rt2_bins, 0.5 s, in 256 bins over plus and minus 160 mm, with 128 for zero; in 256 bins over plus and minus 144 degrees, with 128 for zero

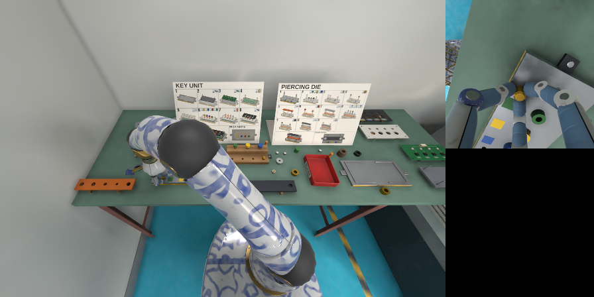R 363 408 39, 0 0 -100, 100 -4 0, 13, tips 0 -15 146, 13 7 146, -12 7 146. Base. Camera 15 151 687, 61 0 -79, 0 -100 0

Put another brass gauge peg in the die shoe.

0 128 128 128 128 128 128 190 128 119 128 136 132 128 119 134 128 128 128 128
